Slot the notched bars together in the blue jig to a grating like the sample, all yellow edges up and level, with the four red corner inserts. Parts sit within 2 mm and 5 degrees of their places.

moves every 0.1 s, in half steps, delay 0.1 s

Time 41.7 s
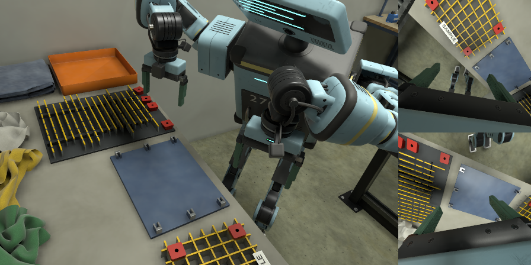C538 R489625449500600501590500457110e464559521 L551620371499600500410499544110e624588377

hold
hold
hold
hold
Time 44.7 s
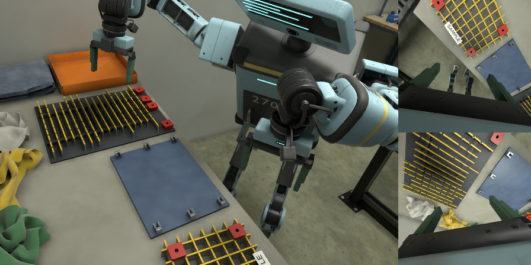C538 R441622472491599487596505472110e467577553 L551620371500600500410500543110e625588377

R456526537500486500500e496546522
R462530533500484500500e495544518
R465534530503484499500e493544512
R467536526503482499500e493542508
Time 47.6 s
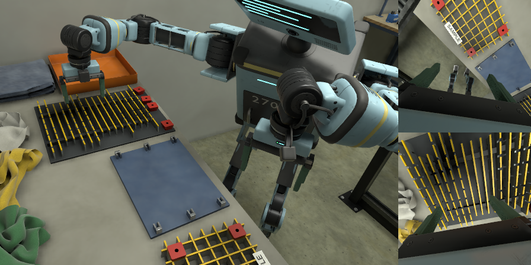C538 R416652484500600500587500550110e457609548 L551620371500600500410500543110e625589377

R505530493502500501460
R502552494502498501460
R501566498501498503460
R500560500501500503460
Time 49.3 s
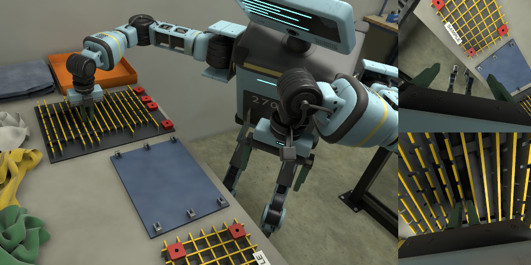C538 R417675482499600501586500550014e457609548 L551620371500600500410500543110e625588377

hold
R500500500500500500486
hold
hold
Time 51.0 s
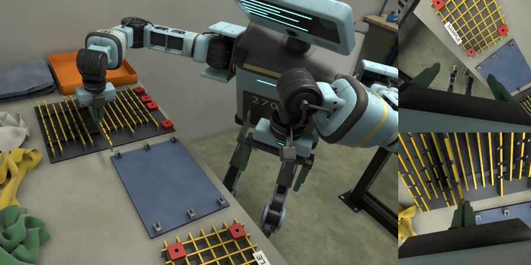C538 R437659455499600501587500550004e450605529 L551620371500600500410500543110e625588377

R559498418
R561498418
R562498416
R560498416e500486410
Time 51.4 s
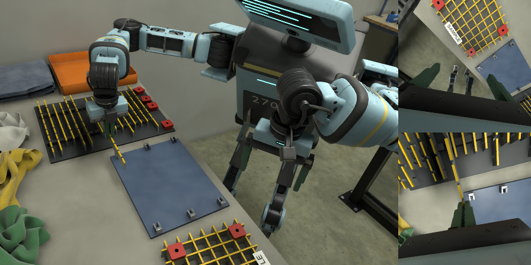C538 R450659437499600501587500550004e448603511 L551620371500600500410500543110e625588377

R559496418e506484412
R558496420e511488414
R561500418e516490412
R558500420
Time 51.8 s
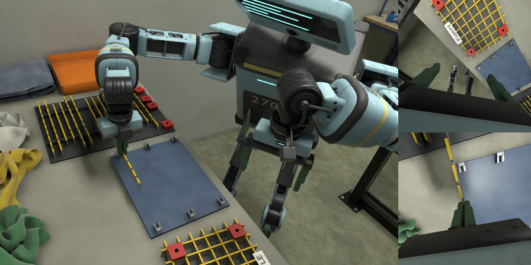C538 R463659418499600501587500550004e450600491 L551620371500600500410500543110e625588377

R553502428
R540504445
R524506466
R512504485
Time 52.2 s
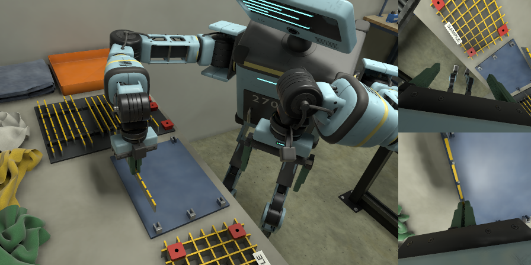C538 R473660404499600501586500550004e455601478 L552620371500600500410500543110e625588377

hold
hold
R500498500502500501500
hold
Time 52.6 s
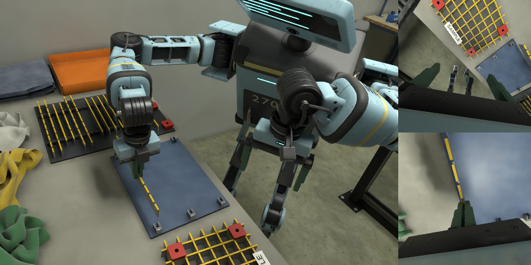C538 R474660403499600501586500550004e455601477 L551620371500600500410500543110e625588377

hold
R499528504506500502500
R498554506509500505500
R499548504507500505500
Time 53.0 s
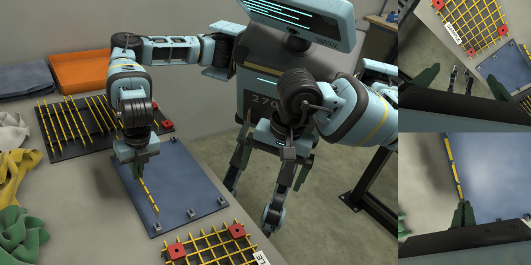C538 R474665404498600504586500550004e455604475 L551620371500600500410500543110e625588377

R500524500e501502496
R503510497
R504506495500500500500
R502510494496500499500
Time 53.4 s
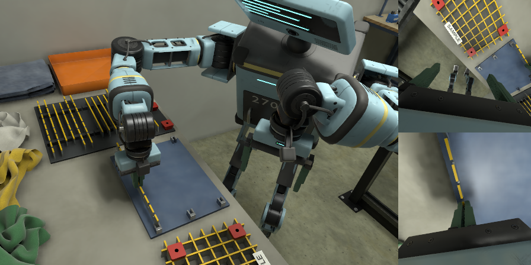C538 R474670403497600505586500550004e456604474 L551620371500600500410500543110e625588377

R501514498494500498500
R500516500494500498500
R500516500497500497500
R499516502
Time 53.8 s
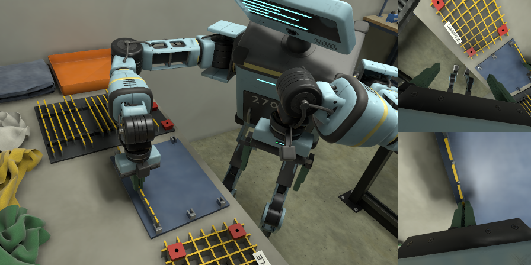C538 R474674403498600502586500550004e455606476 L551620371500600500410500543110e625588377

R499512502
hold
hold
hold
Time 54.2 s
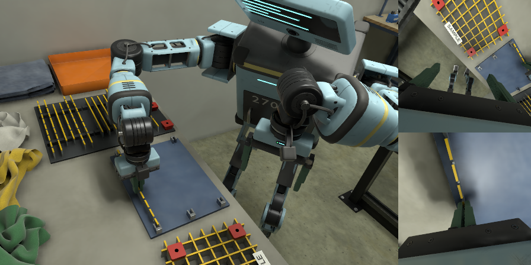C538 R474675403499600501586500550004e455607476 L551620371500600500410500543110e625588377

R500498500
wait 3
R500500500500500500515
R500500500500500500510
hold
hold
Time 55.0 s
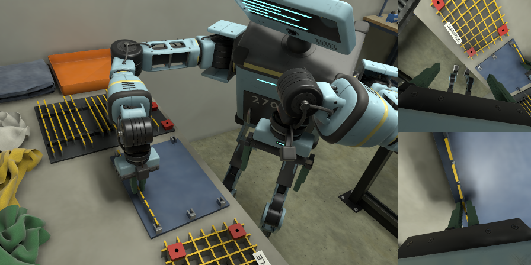C538 R474675403499600501586500550014e455607476 L551620371500600500410500543110e625588377

R499492502
R497470503
R485456516
R460466545
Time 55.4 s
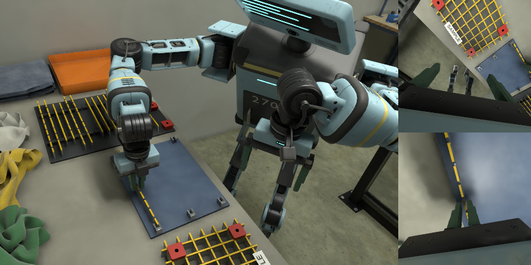C538 R473670405499600501586500551014e454605479 L552620371500600500410500543110e625588377

R435482569
R426492581e475498587
R426498581e481496589
R427500579e487500585
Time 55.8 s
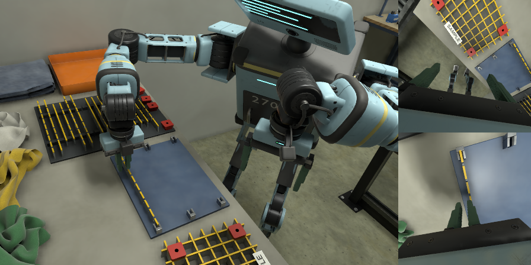C538 R458667421499600501586500550014e449604497 L551620371500600500410500543110e625588377

R427500579e492504583
R427502579e497504582
R424502580
R424500580
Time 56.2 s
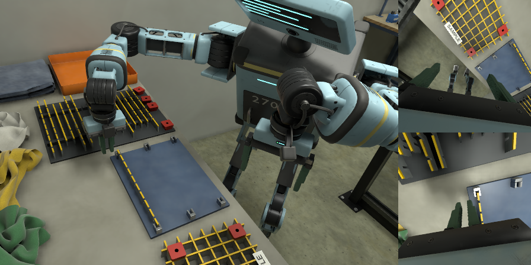C538 R444667436500600501586500551014e448605511 L551620371500600500410500543110e625588377

R427500579
R427500579
R424500580
R427502579
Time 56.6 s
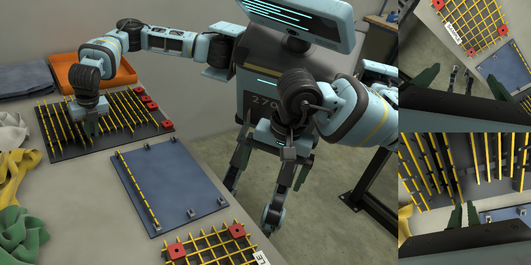C538 R425667456500600501586500551014e450607529 L551620371500600500410500543110e625588377

R428502577
R428502576499500502500
R438504568
R453504551
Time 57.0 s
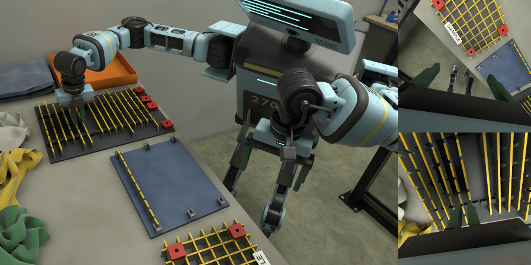C538 R410668473499600501586500551014e453608537 L551620371500600500410500543110e625588377

R469504531
R486502514
hold
hold
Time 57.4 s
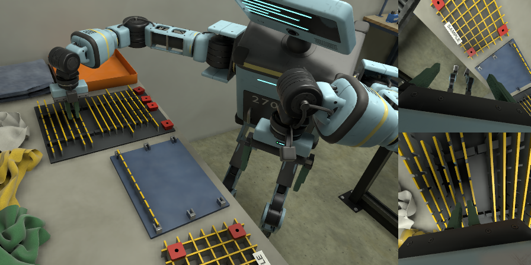C538 R406668477499600501586500551014e453608538 L551620371500600500410500543110e625588377

R500500500
hold
R500506500
R501522498
R501532498
R499530497
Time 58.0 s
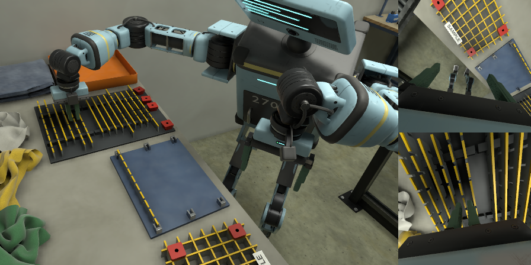C538 R406672477499600501586500550014e453608538 L551620371500600500410500543110e625588377

R500522500
R500514500
hold
hold
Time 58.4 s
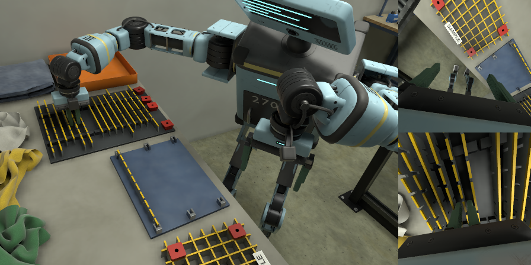C538 R406676476499600501586500551014e453609537 L551620371500600500410500543110e625588377

R500500500500500500487
hold
hold
hold
R500498500
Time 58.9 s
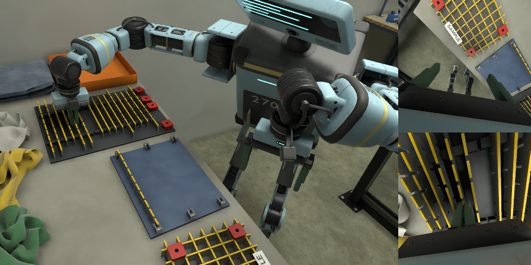C538 R406676476499600501586500551004e453609537 L551620371500600500410500543110e625588377

R500478500
R503452499
R525444484
R552452464
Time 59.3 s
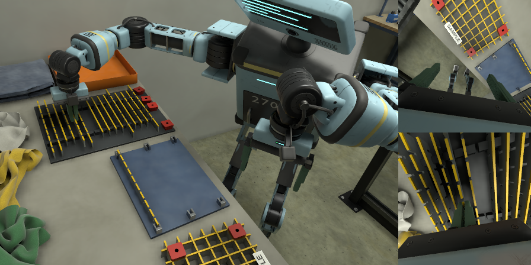C538 R408668475499600501586500550004e453608538 L551620371500600500410500543110e625588377

R572470450
R584488442
R590496438
R592498439
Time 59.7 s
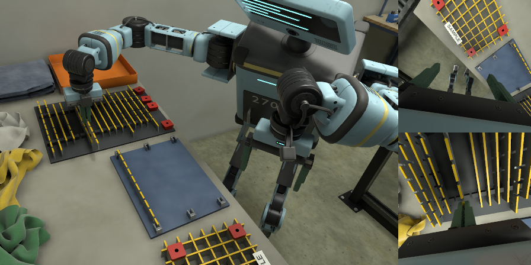C538 R426664463499600501586501550004e452608536 L551620371500600500410500543110e625588377

R592498439e490492464 Le499500502
R592498439e487490456
R589498440e487492450
R591500440e488492442
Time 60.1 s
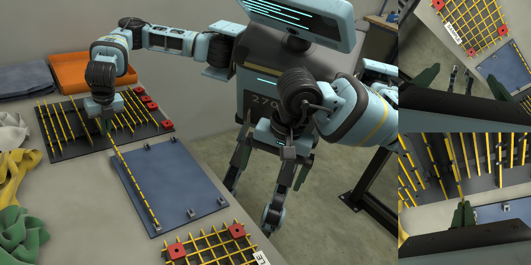C538 R446664450499600501586501550004e450606527 L551620371500600500410500543110e625589377

R592498439
R592498439
R589498440
R591498440
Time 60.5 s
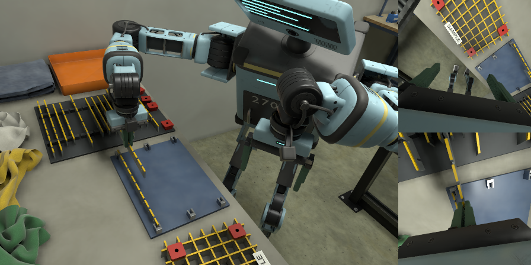C538 R466664436499600501586501550004e448605511 L551620371500600500410500543110e625589377

R592498439e506488412
R592498439e513484404
R587500441
R583502446
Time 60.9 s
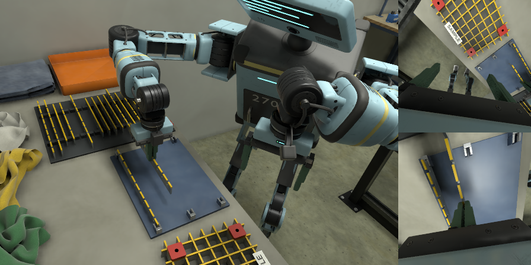C538 R486665423499600501586500550004e450603491 L552620371500600500410500543110e625588377

R566502455
R544508470
R522506487
hold
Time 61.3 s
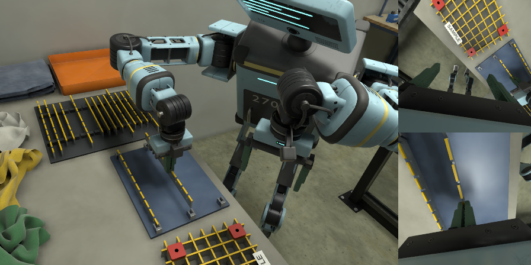C538 R496666416499600501586500550004e454604480 L551620371500600500410500543110e625588377

R500498500
hold
hold
R499504502506500502500
R499510504509500504500
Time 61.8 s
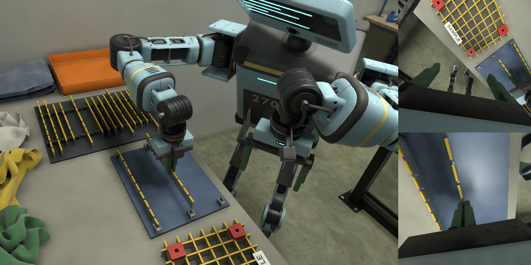C538 R496666416499600501586500550004e454604479 L551620371500600500410500543110e625588377

R499514504507500505500e505498487
R499516502503500503500e504498491
R501512496
R503508493
